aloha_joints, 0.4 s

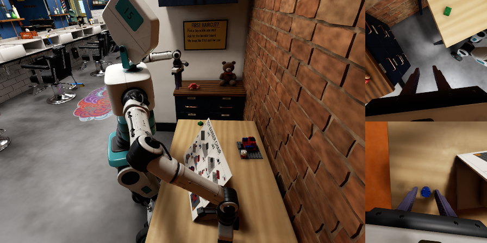R joints 59 94 -96 78 -78 54 7, 268 -657 19, 0 0 -100, 46 89 0, 58. L joints 89 78 -84 98 90 -95 -22, 420 460 219, 0 0 -100, -66 -75 0, 44. Torso joints 346. Base. Camera 43 -996 819, 22 82 -53, 96 -29 -5
[1.546, 1.366, -1.458, 1.706, 1.578, -1.661, -0.383, 0.35, 1.027, 1.646, -1.683, 1.354, -1.358, 0.945, 0.114, 0.45, 0.346, 0.000, 0.000, 0.000]

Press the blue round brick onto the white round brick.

[1.546, 1.366, -1.458, 1.706, 1.578, -1.661, -0.383, 0.35, 1.027, 1.646, -1.683, 1.354, -1.358, 0.946, 0.115, 0.00, 0.346, 0.000, 0.000, 0.000]
